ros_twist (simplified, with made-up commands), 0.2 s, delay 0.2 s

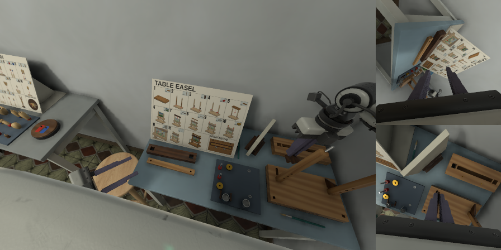R 471 -300 869, -5 2 -100, 22 -98 -3, 7. L 280 268 843, 76 -61 -22, 62 59 52, 48. Base. Head 14 53. Camera 142 18 1352, 59 15 -80, 25 -97 0

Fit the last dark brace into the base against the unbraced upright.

right_twist: {linear: {x: -0.039, y: -0.019, z: -0.108}, angular: {x: -0.09, y: 0.31, z: -0.44}}
right_gripper: {position: 0.000}
left_twist: {linear: {x: 0.000, y: 0.000, z: 0.000}, angular: {x: 0.00, y: 0.00, z: 0.00}}
left_gripper: {position: 0.048}
cmd_vel: {linear: {x: 0.000, y: 0.000}, angular: {z: 0.00}}
head: {pan: 0.00, tilt: 0.00}
